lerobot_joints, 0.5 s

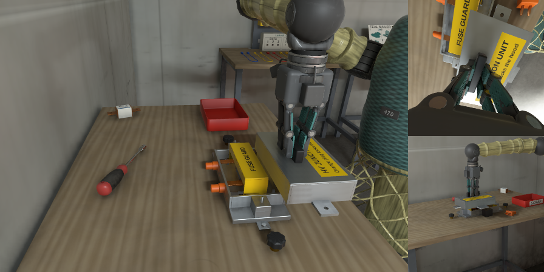R joints 113 12 80 85 -67 -87 -1, 739 147 150, 0 0 -100, -95 32 0, 16. Torso joints 494. Base. Camera 1116 522 409, -40 -80 -44, -90 44 2
{"j1.pos": 113.4, "j2.pos": 12.0, "j3.pos": 79.7, "j4.pos": 85.1, "j5.pos": -66.7, "j6.pos": -87.2, "j7.pos": -0.8, "grip.pos": 14, "t1.pos": 493.6, "forward.pos": 0.0, "left.pos": 0.0, "turn_left.pos": 0.0}

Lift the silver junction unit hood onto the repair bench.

{"j1.pos": 111.0, "j2.pos": 6.1, "j3.pos": 78.7, "j4.pos": 85.7, "j5.pos": -68.2, "j6.pos": -83.0, "j7.pos": 4.8, "grip.pos": 0, "t1.pos": 493.1, "forward.pos": 0.0, "left.pos": 0.0, "turn_left.pos": 0.0}
